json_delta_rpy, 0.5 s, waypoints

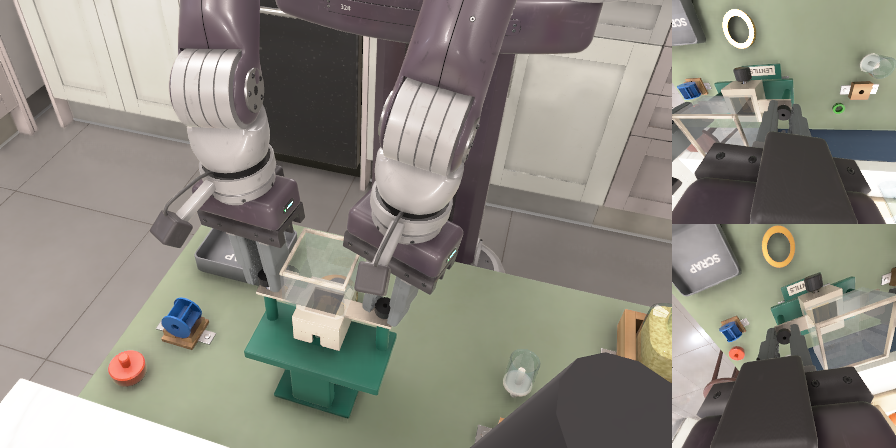R 498 -74 147, -1 10 -99, 16 98 10, 20. L 499 60 147, 0 -11 -99, 27 96 -10, 19. Base. Camera 903 146 647, -69 -24 -69, -32 95 -1

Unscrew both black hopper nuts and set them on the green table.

{"right": {"position": {"x": -3.7, "y": -6.1, "z": 18.9}, "rotation": {"roll": -0.7, "pitch": 1.4, "yaw": -14.3}, "grip": 0.11}, "left": {"position": {"x": -6.5, "y": 2.8, "z": 18.9}, "rotation": {"roll": 0.4, "pitch": -1.3, "yaw": -13.6}, "grip": 0.11}, "base": {"forward": -0.1, "left": 0.0, "turn_left": 0.0}}
